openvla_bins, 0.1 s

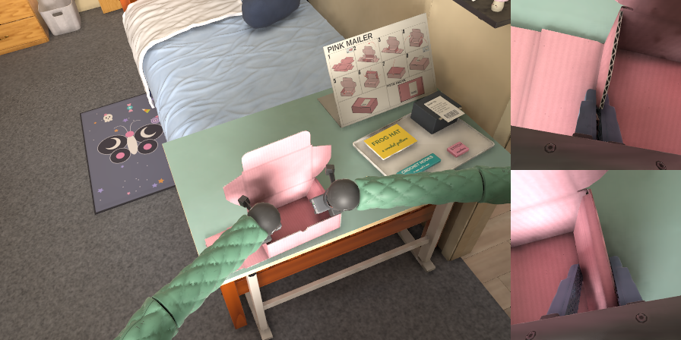R 208 103 1340, -13 17 98, 92 -34 18, 35. L 8 194 1307, -6 32 95, 92 -35 18, 2. Base. Camera 1129, -10 -65 -75

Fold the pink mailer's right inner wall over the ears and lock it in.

129 128 128 128 128 128 45 128 128 128 128 128 128 0 128 128 128
